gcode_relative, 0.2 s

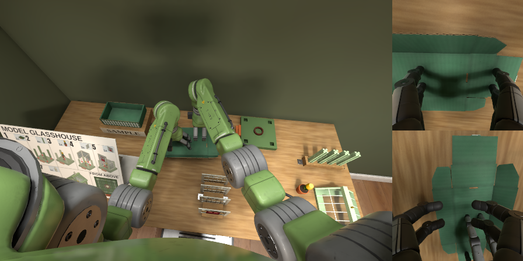R 508 50 823, -12 -2 -99, -99 -11 12, 47, tips 18 -32 130, 18 31 131, -18 32 131, -18 -32 131. L 447 161 794, 1 0 -100, -12 99 0, 126, tips 18 74 147, 18 -72 147, -18 -73 147, -18 74 147. Base. Head 8 60. Camera 98 10 1560, 49 7 -87, 14 -99 0

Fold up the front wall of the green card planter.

T1 G91 G1 X-2.6 Y1.7 Z-4.4 A-0.1 B3.1 C-1.2 S47.6
T2 G91 G1 X-14.9 Y2.4 Z-0.1 A0.5 B0.0 C-1.4 S115.1
T2 M100 (index) 0.0 -1.0 0.0
T2 M100 (middle) 0.0 -0.1 -1.0
